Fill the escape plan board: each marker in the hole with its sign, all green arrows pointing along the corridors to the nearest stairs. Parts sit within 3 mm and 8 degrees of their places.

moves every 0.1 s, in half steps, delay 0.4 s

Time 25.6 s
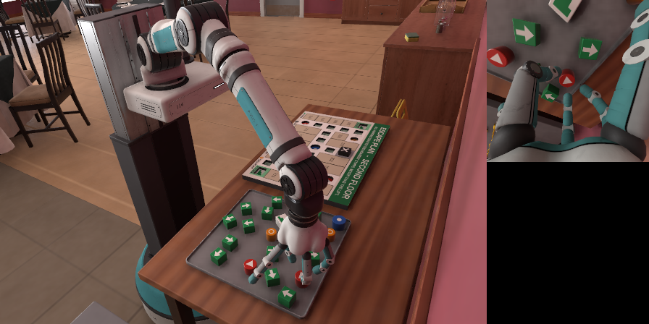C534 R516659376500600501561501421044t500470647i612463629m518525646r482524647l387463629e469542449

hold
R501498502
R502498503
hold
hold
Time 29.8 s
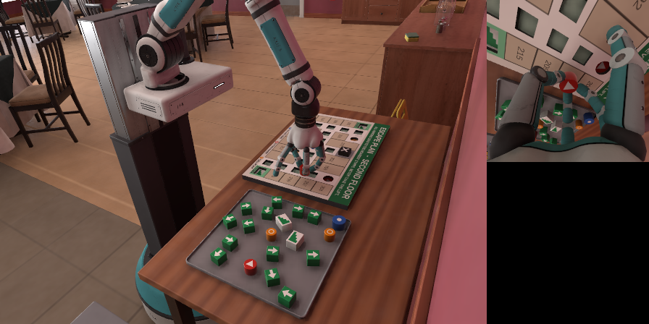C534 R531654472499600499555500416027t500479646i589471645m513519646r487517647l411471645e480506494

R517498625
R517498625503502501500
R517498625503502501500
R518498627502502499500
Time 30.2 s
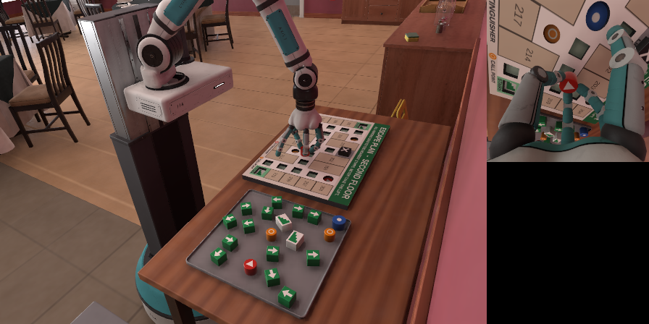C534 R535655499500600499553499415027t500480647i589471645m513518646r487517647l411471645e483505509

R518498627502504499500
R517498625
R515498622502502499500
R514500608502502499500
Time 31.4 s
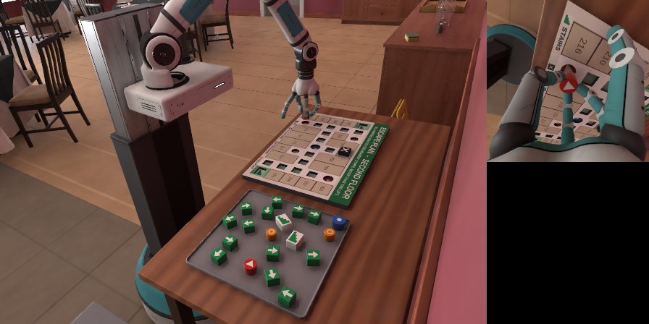C534 R545657568500600499548499412027t500479647i589471645m513519646r487517647l411471645e487513545

hold
R496498498
hold
hold
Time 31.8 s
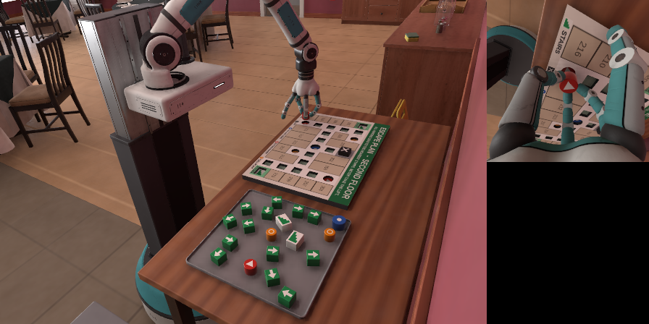C534 R545657568500600500548500412027t500480646i589471645m513519646r487517647l411471645e487514545

hold
R497510499
R497522499500498500500
R497522499
R497516499
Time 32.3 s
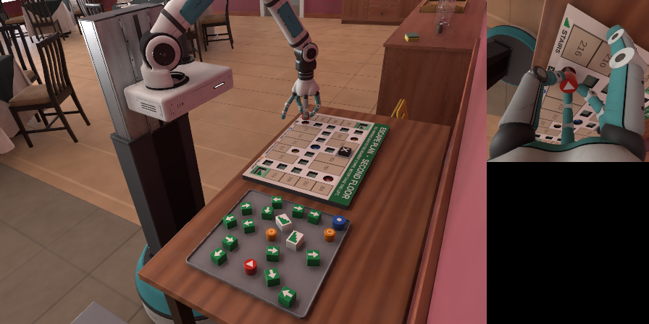C534 R545657568500600500548500412027t500480646i589471645m513519646r487517647l411471645e487514545

R496516498
R497514499
R497508499
R497502499
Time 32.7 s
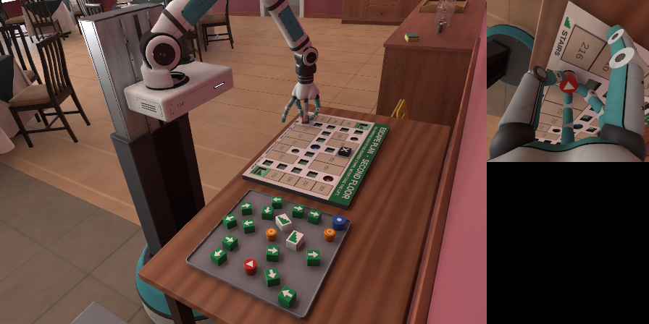C534 R545661568500600500548500413027t500480646i589471645m513519646r487517647l411471645e489516546

hold
hold
Rt500504498m498496498r503496498
R497500499t500499500m500499500r500499500
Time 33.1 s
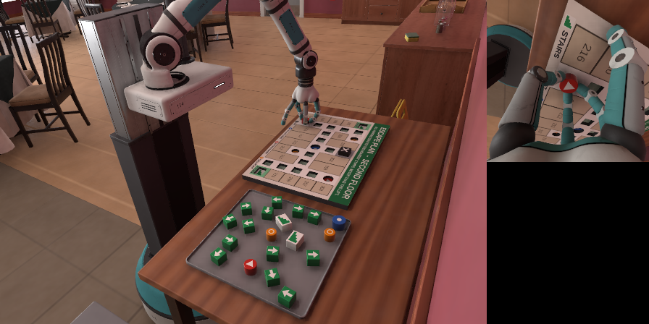C534 R545664568500600500548500412027t500480646i589471645m513519646r487517647l411471645e490518546

Rm500501500r500501500
Rm500501500r499501500
Rt500500499m500501500r499501500
R500496500t500499500m501501500r499501500
R500482500t500495500i502499499m503504500r497504500l498500499
R498468497t500491500i512496494m505506500r496506500l488496493
R490466480500508500500t500493500i516495491m504505500l487496492
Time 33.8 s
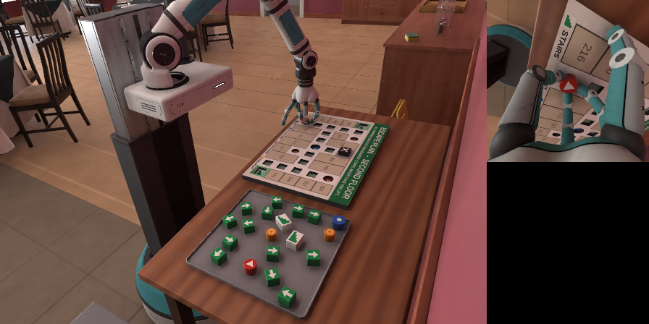C534 R545664568500600500548500412031t500478647i589471645m514520647r486519647l411471645e490518546

R483470461500520500500i517495488m502502500l487496492
R476480433500534500500i511497492l489497492
R468488407500546500500i509497493m499499500l491497493
R462494390500554500500r500500499l492498494
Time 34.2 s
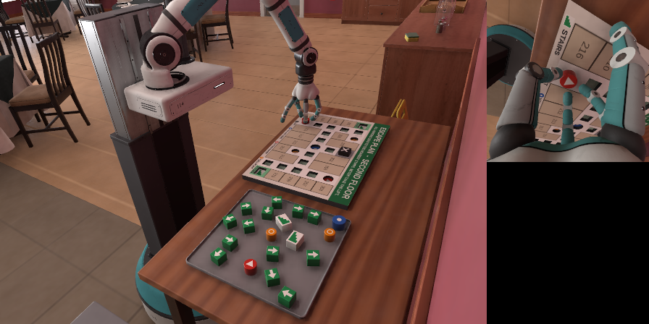C534 R545660567500600500548500412042t500471646i596469642m518524646r483523647l405469642e489516545

R458496380500560500500l495498496
R455498375498562501500i502500498l497499498
R453498376498562501500
R455498375498560501500i502499498
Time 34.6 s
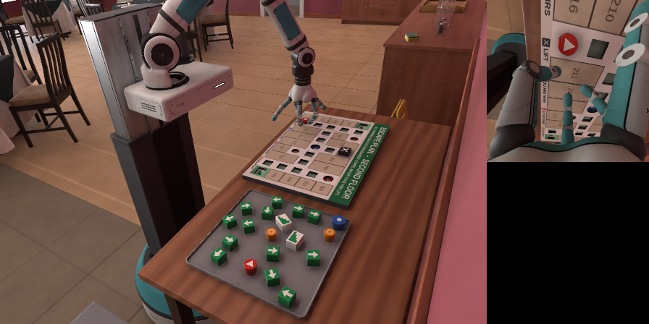C534 R539657551500600500521500402046t500469646i611464631m518525647r482525647l392465633e486509538

R455498375498560501500i503499497
R455498375498562501500
R455498375497562499500i501499499
R455498375497562499500i501499499
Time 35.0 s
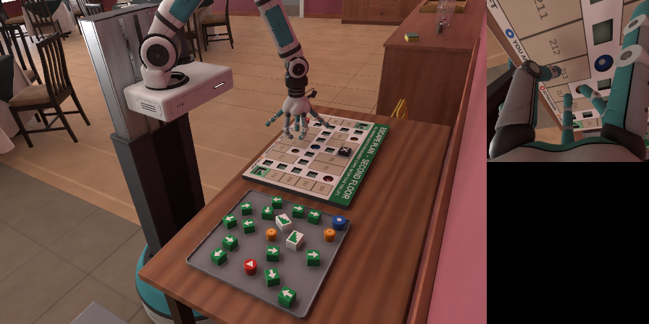C534 R530657525500600500475500403045t500469646i611464631m518525646r482524646l388464630e483504524

R455498375498562501500
R457498374498562501500i501500499
R457500374498562501500
R455500375498562501500
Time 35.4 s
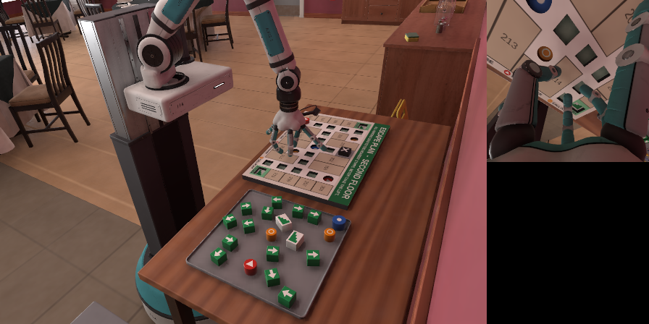C534 R521657497500600500434500425045t500469646i612464630m518525646r482525646l387463629e479502509

R455498375497560499500
R457498374497560499500
R459498378498560501500
R463504392498552501500
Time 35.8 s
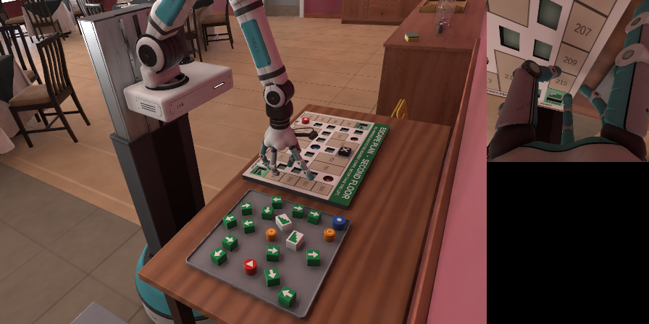C534 R511657471500600501407500463045t500469646i612464630m518525646r482525646l387463629e474502493

R471508413498542501500
R479516442498530501500
R488518465498516501500
R493512485498506501500
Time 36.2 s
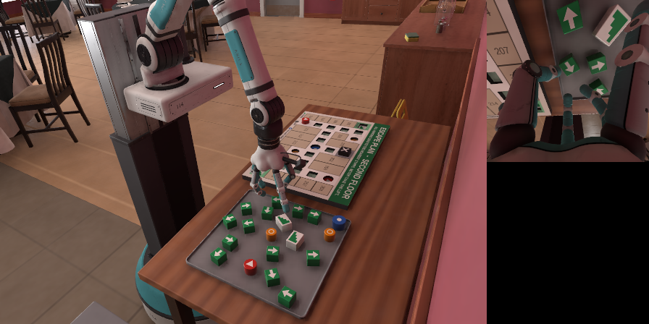C534 R502657444500600501400500507045t500469646i611464631m518525646r482525646l387463629e467504479

hold
R498500501
hold
hold
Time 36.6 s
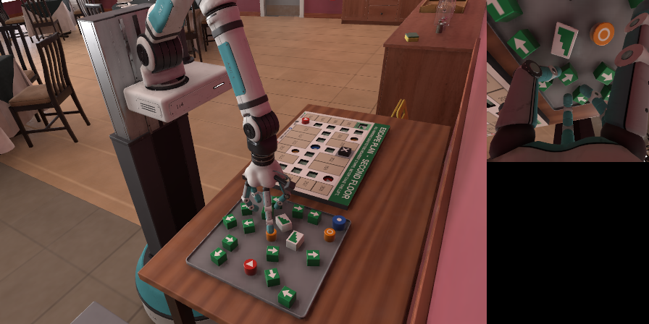C534 R498660433500600501404500526045t500469646i611464631m518525646r482525646l387463629e465509471

hold
R500512500t500503500m498497500r502498500
R500524500t500505500m497496500r503497500
R498522501m497496500r502497500
R498512501t500505500m497496500r502496500
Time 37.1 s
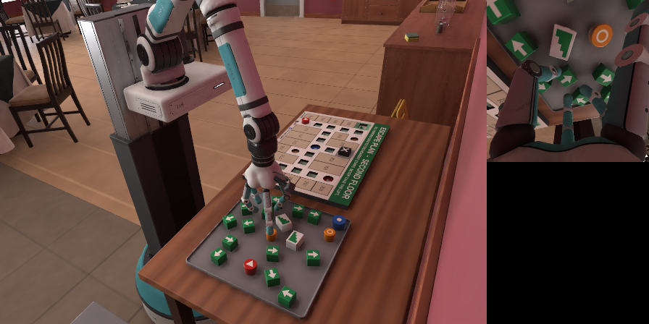C534 R498661433500600500404500526045t500469646i611464631m518525646r482525646l387463629e466509470

R498504501t500505500m497496500r502496500
Rt500505500m497496500r503496500
R498488501t500501500m500499500r501500500
R498476501t500504498i501500499m498497498r502498499l501500501
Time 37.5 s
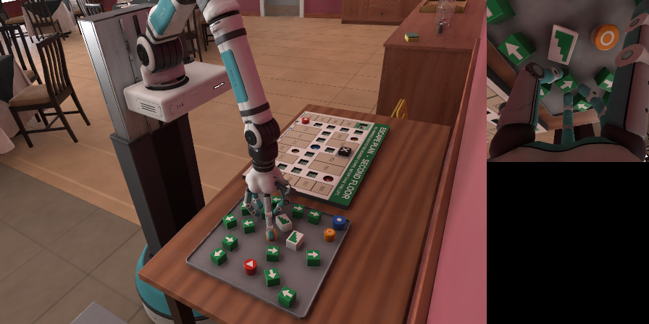C534 R498665433499600500404499526037t500474646i611464631m515521647r484522646l387463629e467512469

R500460500t500507496i498501502m496494496r503495497l504501503
R498454501t500509495i495502504m495493496r504493496l506502505
R497468499i493502506l506502505
Rt500509496i494502505m496493497l506502505
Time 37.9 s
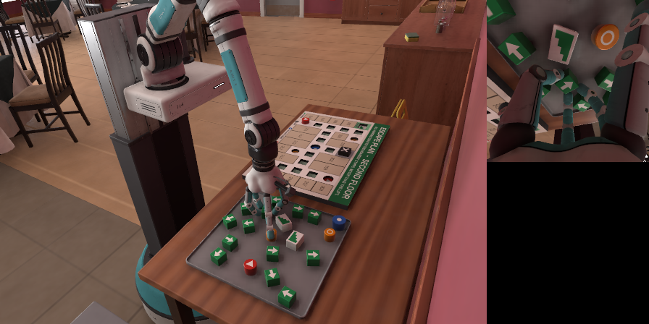C534 R498664433500600500404500526032t500476647i611464631m514519647r486520647l387463629e467512469

Ri494502505l506502505
Rl506502504
R500496504t500510496m496492496r504493497l506502504
R506492517500496500500t500512494m495490495r505491496l506502504
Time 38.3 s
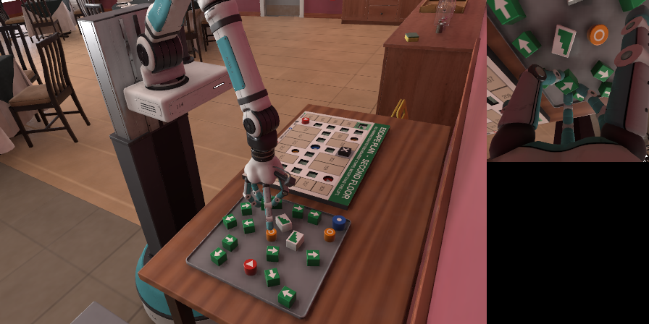C534 R498657433500600500404500526030t500477646i606466636m513519646r487519646l393465635e464507472

R515486536500490500500t500513494l507502504
R527488563500482500500i499500500m494489495
R538492587500474500500
R546496603500470500500i499500500l504501502
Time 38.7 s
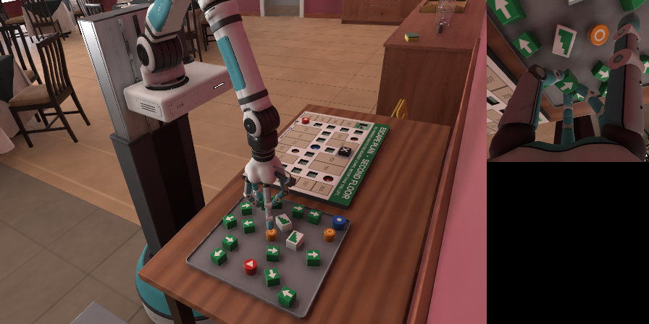C534 R499657433500600500404500526030t500477646i601467639m513519646r487519646l400467639e464507472

R549496613502468499500i496501503m495490494l504501502
R550498617502466499500i494502503
R551498619502466499500i496501502r504491495l502501501
R552498618502466499500i499500500
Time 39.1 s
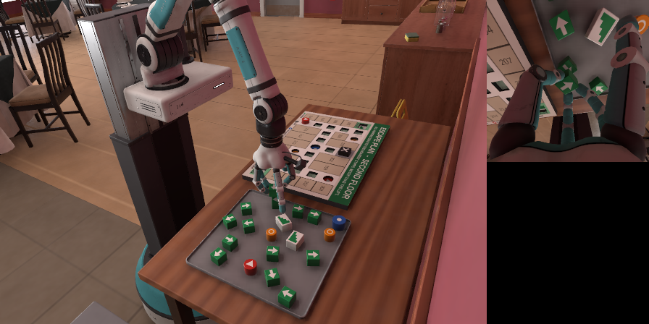C534 R506655448499600500401499511029t500477646i599468640m512518647r487519646l407469643e467504480

R551498616502466499500i497501501
R551500616502466499500
R552500618502466499500
R552498618502466499500t500513493i497501501m496490495r504491496
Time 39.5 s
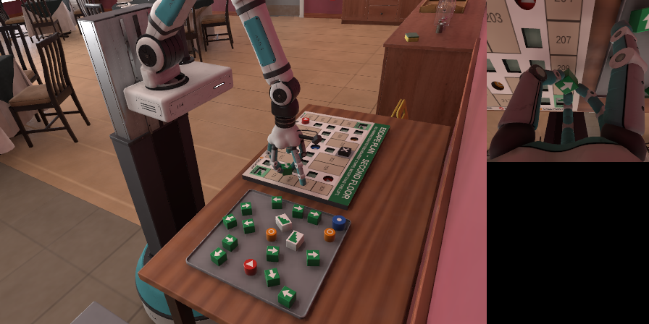C534 R517654474499600500401499486029t500477646i594469643m512518646r487518646l410471645e474502493

R550498617502466499500
R551498616502468499500
R552498618502468499500
R552498618503466498500
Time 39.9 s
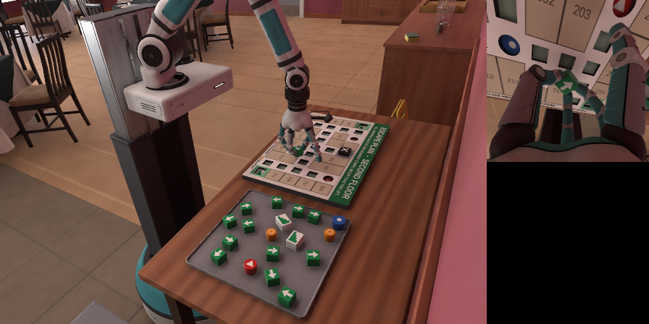C534 R529655499499600499408499461029t500477647i591470644m512518646r487518646l411471645e480503507

R551498616503466498500
R551498616502466499500
R550498614502468499500
R544502600502472499500
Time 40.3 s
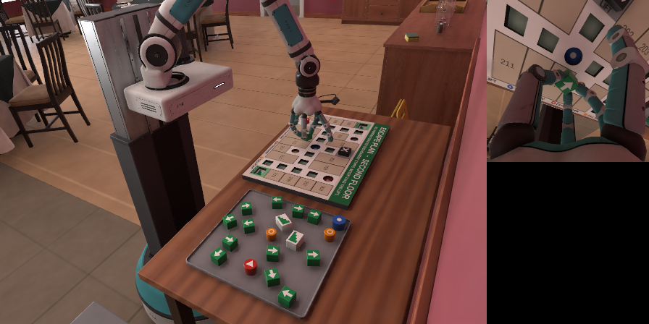C534 R539655522499600499419499442029t500477646i589471645m512518646r487518646l411471645e485506521

R534504580502476499500m497489495
R523510554502484499500
R513512529502490499500
R503508512
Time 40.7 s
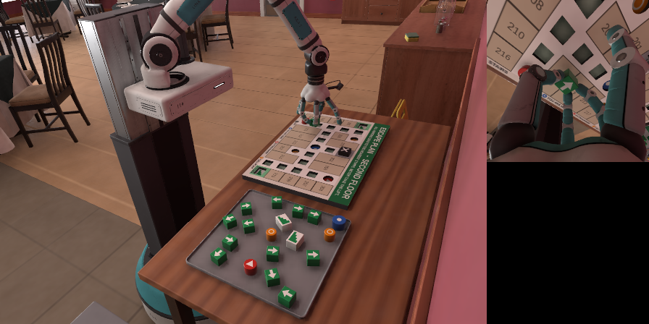C534 R552655550500600499438499422029t500477646i589471645m512518646r487518646l411471645e489512534

R499500503
hold
hold
R497508499500502500500
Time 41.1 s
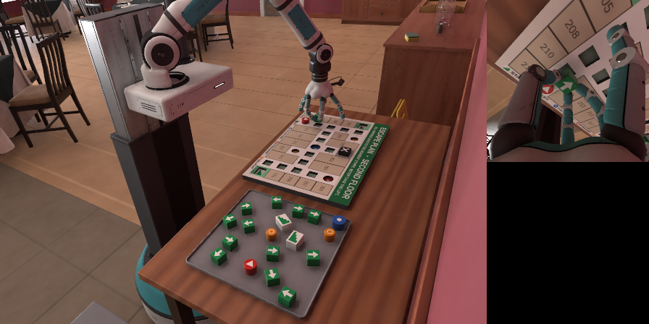C534 R557657560500600500447500415029t500477646i589471645m513518646r487518646l411471645e492518540

R496518500
R497518499t500514493m497490496r503491496
R498510501
R497506499
R497508499
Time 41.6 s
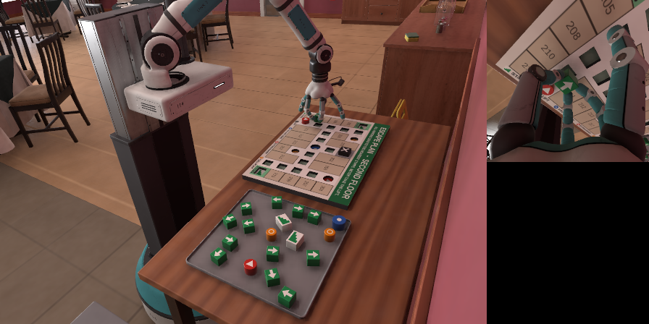C534 R557658560500600500447500415029t500477646i589471645m513518646r487518646l411471645e493518540

R497512499
R497514499
R497508499
hold
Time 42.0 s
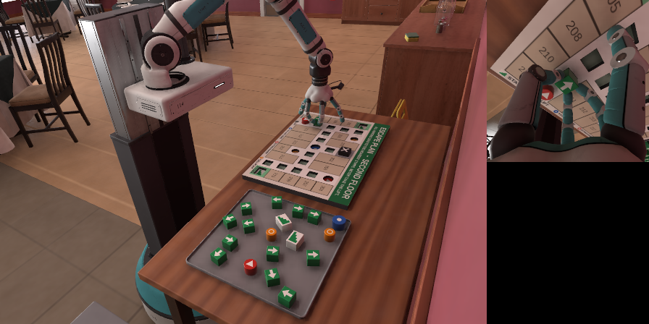C534 R557661560500600500446500416029t500477646i589471645m513518646r487518646l411471645e494521541

hold
Rt500510495m498492496r502493497
R500500500t500504498m499497499r501498499
Rt500499500m500501500r500501500
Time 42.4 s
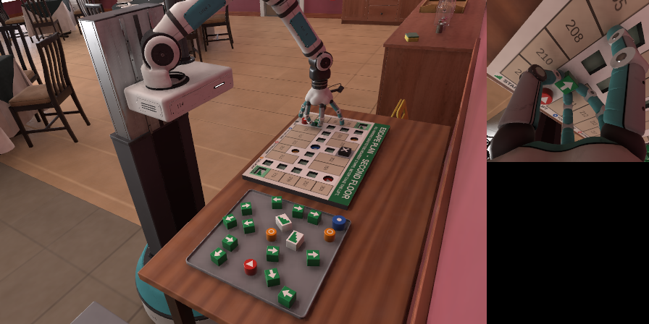C534 R557664560500600500446500416029t500477646i589471645m513518646r487518646l411471645e495522541

hold
Rt500499500m501500500r499500500
R497496499t500499500m502500500r499500500
R497482499t500497500i502500499m503502500r498502500l498500499
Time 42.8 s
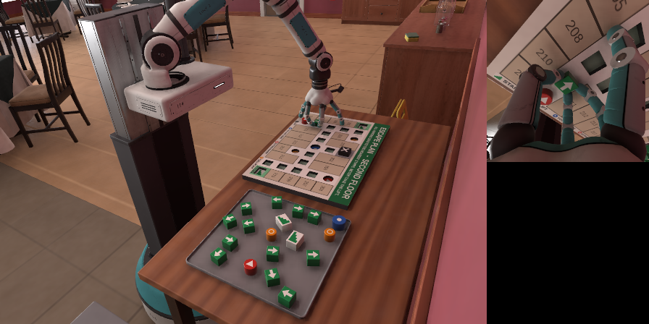C534 R557664560500600500446500416030t500477646i589471645m513518646r486519646l411471645e495523541

R496468498t500494500i509497495m506506500r496505500l491497495
R488466484500496500500i513496493m504505500l487496492
R478470464500490500500t500497500i517494490l485495491
R467480441500484500500l486495490
R454488420500480500500i510497492l490497492
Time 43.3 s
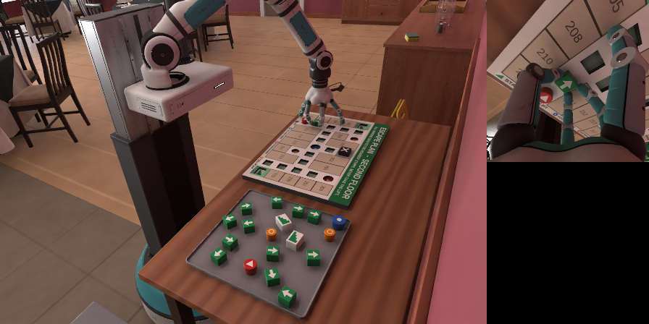C534 R557662560500600500446500416036t500473647i590471644m515520646r485521646l410471645e495522541

R447494404500474500500l494498495
R441496395500472500500l497499497
R438496390498470501500i504499496l496499496
R438498390498470501500l497499497
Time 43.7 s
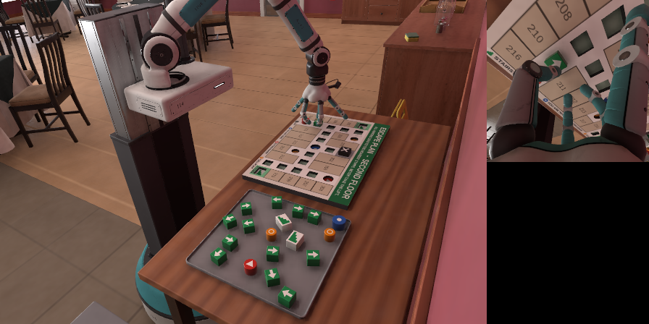C534 R552657551500600500454500411045t500469647i608465634m518525647r482525646l392465633e491515537

R438498390498470501500
R438498390498472501500l497499497
R439498392500472500500
R439498392500470500500
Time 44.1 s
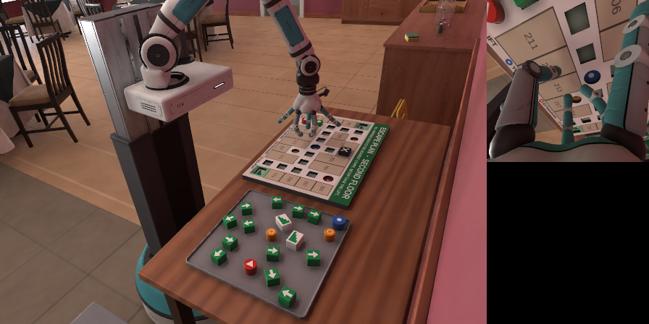C534 R540657528500600500474500403046t500469647i610464631m518525647r482525646l389464631e487508525

R438498390498470501500
R438498390498470501500
R441498391498470501500
R441498391497470499500
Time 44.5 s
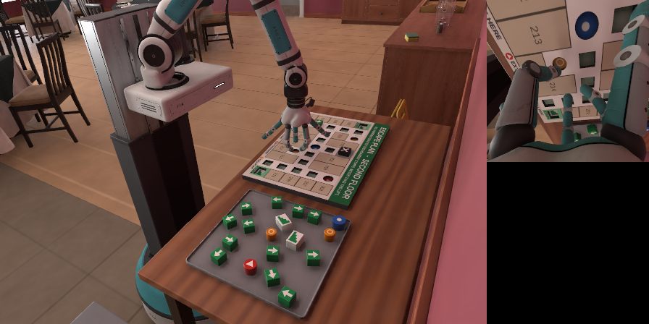C534 R527657504500600501496501400046t500469647i610464631m518525647r482525646l388464630e482503512

R438500390497470499500
R438498390498470501500
R438498390498470501500
R440498389498472501500
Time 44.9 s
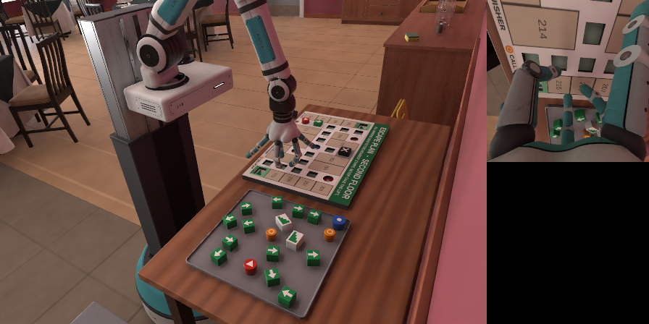C534 R514657481500600501518501402046t500469647i610464632m518525647r482525646l388464630e476501498

R440500389498472501500
R440500389498470501500
R440498389498470501500
R440498389498470501500
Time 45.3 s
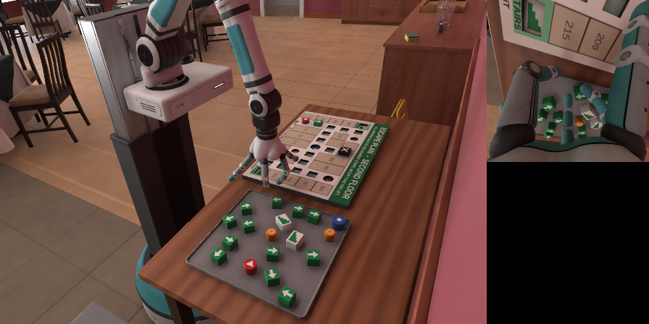C534 R501657457500600501540500408046t500469647i610464632m518525647r482525646l388464630e468501485

R440500389498470501500
R442500392498472501500
R450502406498476501500
R459508424498480501500
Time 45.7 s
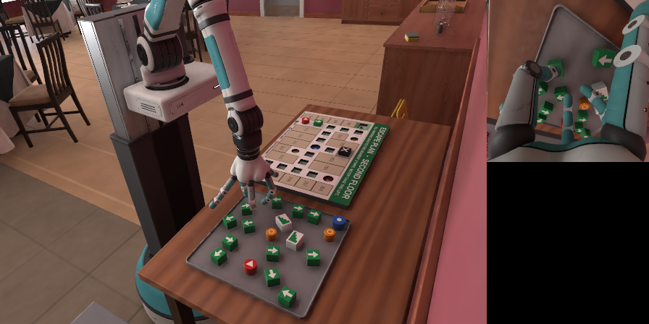C534 R488657433500600501559500419046t500469647i610464632m518525647r482525646l388464630e460504473

R472516449498486501500
R484520470498492501500
R493512488498496501500
hold
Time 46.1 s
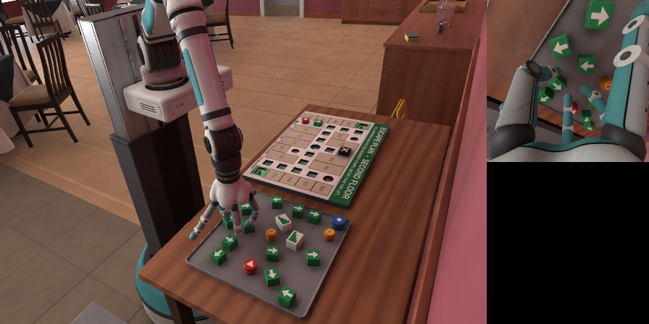C534 R476657412500600501574500432046t500469647i610464632m518525647r482525646l388464630e452508462

hold
hold
hold
hold
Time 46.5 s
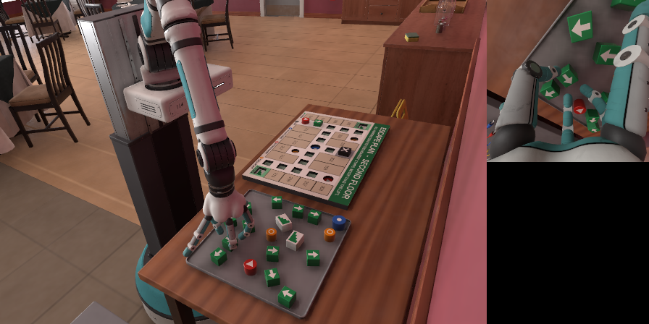C534 R473661406500600500578500437046t500469647i610464632m518525647r482525646l388464630e451513457

hold
R501498502
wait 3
R499512503t500504500i502499498m498497500r501498500l499500499
R499524503t500505500m497496500r502497500
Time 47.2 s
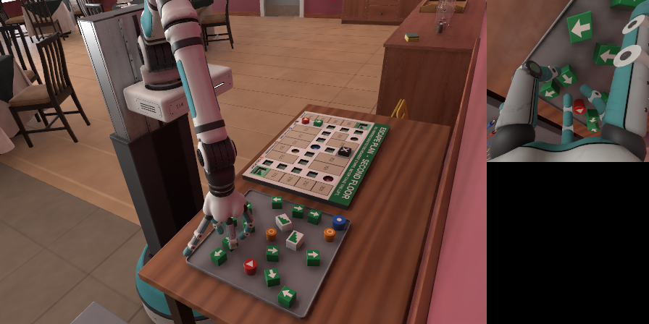C534 R473661406500600500577500437046t500469647i610464632m518525647r482525646l388464630e451513457

R498522501t500505500m497496500
R498512501t500505500m497496500r502497500l498499498
R498506501t500505500i502499498m497496500r502497500
Rt500505500m497496500r502497500
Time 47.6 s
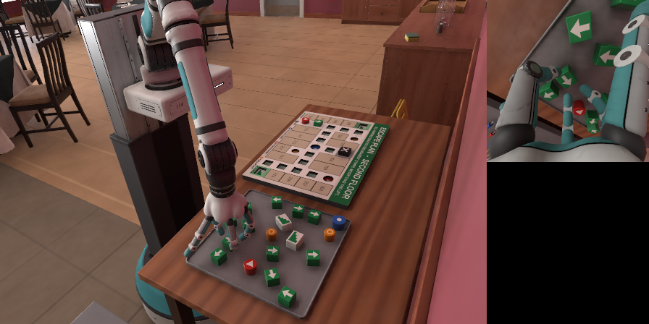C534 R473662406500600500577500437044t500470647i610464632m518524647r482525646l388464630e451513457

R500488500t500500499m500500499r503497501
R498476501t500503498m498498498r501499499
R498460501t500507496i499500501m497495497r502497497l501500501
R499454503t500510496i496502504m495493497r503495497l505502504
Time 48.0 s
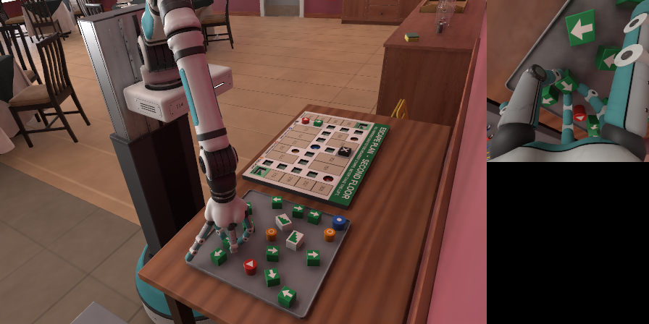C534 R473665406500600500577500437033t500477647i611464631m514520647r485521646l388464630e452516455

R499468503i493503506m496492497r503494497l508503507
R498488501i492503506l506502505
Ri493502505l506502505
Ri494502504l506502505
